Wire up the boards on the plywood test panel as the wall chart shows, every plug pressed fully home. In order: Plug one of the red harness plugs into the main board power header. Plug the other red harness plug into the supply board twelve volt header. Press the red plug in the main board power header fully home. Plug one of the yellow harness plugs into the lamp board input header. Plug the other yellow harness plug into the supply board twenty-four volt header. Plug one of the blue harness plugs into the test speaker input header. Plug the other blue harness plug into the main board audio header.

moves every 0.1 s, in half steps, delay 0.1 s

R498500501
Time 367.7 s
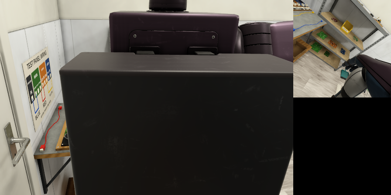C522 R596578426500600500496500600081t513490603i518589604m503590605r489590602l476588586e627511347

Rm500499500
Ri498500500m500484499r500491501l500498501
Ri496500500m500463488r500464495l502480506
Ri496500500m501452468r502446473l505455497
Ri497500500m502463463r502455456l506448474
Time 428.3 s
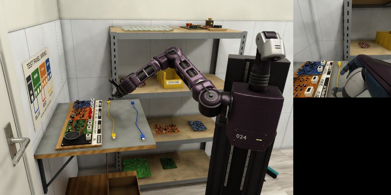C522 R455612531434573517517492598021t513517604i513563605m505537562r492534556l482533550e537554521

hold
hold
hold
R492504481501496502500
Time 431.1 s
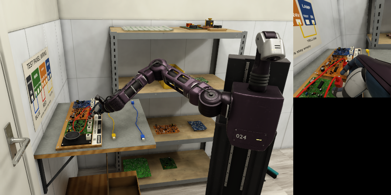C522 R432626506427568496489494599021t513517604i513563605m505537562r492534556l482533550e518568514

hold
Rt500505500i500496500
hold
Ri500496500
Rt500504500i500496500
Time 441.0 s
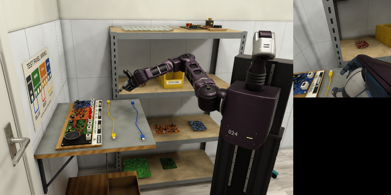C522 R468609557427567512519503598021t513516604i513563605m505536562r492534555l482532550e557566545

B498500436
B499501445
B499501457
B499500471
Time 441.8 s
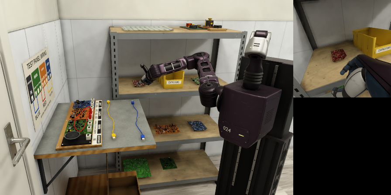C522 R493609586431567527540503592021t513516604i513563605m505536562r492534555l482532550e579566556

hold
R491502495505494496500
R481506490511488489500
R471512488515480483500
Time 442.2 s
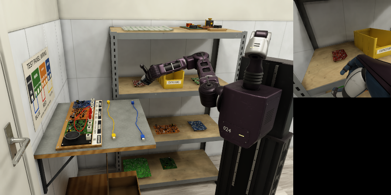C522 R492610585432568527537501593021t513516604i513563605m505536562r492534555l482532550e579566556

R466514486520474479500
R462514485526468474500
R459514484529464471500
R459514484531462470500
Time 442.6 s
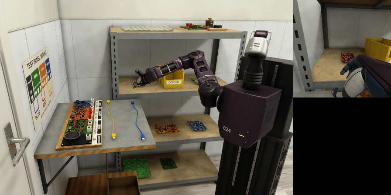C522 R485613583438575525517481597021t513516604i513563605m505536562r492534555l482532550e572564556

R461514484531462470500
R463512485531460470500
R463512485530460468500
R465512484530462468500
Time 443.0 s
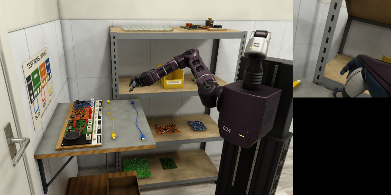C522 R477616581448581527484461591021t513516604i513563605m505536562r492534555l482532550e565562554

R466510486531462470500
R466510486531460470500
R466510486531460470500
R465512484530462468500
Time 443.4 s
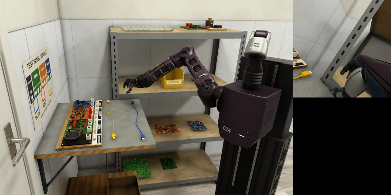C522 R470619578459585532451450572021t513516604i513563605m505536562r492534555l482532550e559559552

R465512484532462467500e461486484
R466512486533462469500e460488482
R465512484531460470500
R465512484530460468500
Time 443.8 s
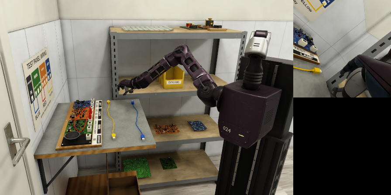C522 R463622576468585542424451543021t513516604i513563605m505536562r492534555l482532550e552556549

R465512484530460468500
R465516484530462468500
R463516483531462470500
R460518482531460470500
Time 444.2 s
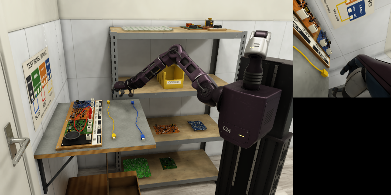C522 R456625574475582552407465510021t513516604i513563605m505536562r492534555l482532550e544555545

R460520482531462470500
R463522485525466472500
R468520485521472478500
R473516487515480485500
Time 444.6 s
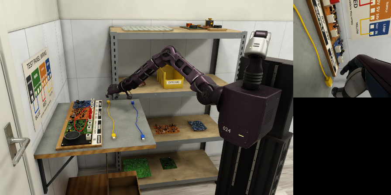C522 R448629571476575561403485480021t513516604i513563605m505536562r492534555l482532550e534556540

R478516489511488491500
R489510494505494496500
hold
hold
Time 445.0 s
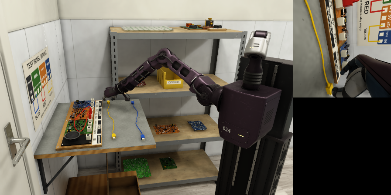C522 R445632570476573564404493472021t513516604i513563605m505536562r492534555l482532550e529559537

hold
R499498498
R498500501
R497504508
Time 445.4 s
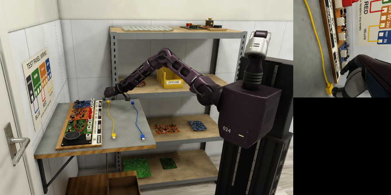C522 R444632570476573564404493472021t513516604i513563605m505536562r492534555l482532550e529559538

R496510517
R492514523
R493520525
R492524523
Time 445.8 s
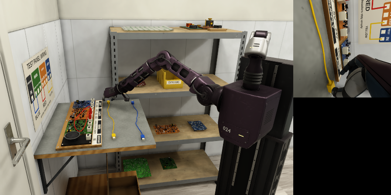C522 R443634574476573564404493472021t513516604i513563605m505536562r492534555l482532550e528562538

R495526515
R497522508502500499500
R499512503
hold
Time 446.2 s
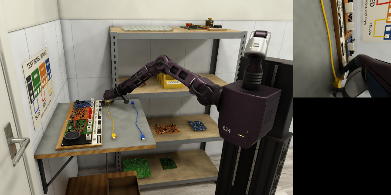C522 R442639577476573564404493472021t513516604i513563605m505536562r492534555l482532550e527568540

R501500497
Rt500504500i500495500
R501502497
Ri500495500
Rt501504500i500495500
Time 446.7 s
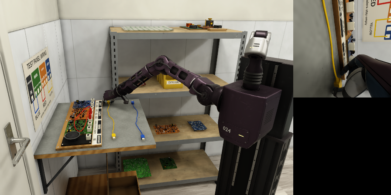C522 R442639577476573564404493472018t512518604i513560605m505536562r492534555l482532550e526569540

Ri500495500
Rt501504500i500495500
Rt501504500i500494500
Rt501504500i500495500
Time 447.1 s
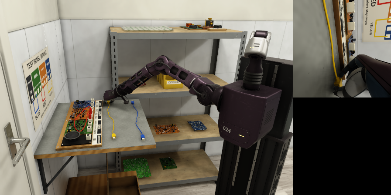C522 R442640577476573564404493472013t511520604i513555606m505536562r492534555l482532550e526569540

Rt501505500i500494500
Ri501494500
Rt502503500
Rt502505499i501495498l500500499
